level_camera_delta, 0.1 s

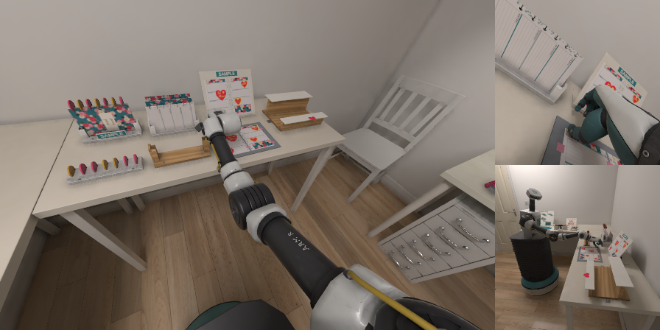R -122 453 683, -19 88 43, -37 -47 80, 16, tips 14 25 124, 15 70 125, 7 43 74, -10 41 66, -22 39 60. Base. Head -26 34. Camera 1262, 7 71 70, 100 -9 0

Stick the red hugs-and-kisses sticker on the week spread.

R499503500500500500503t502497501i500500500m500500500r500500499l500500499 B500500500 E501500
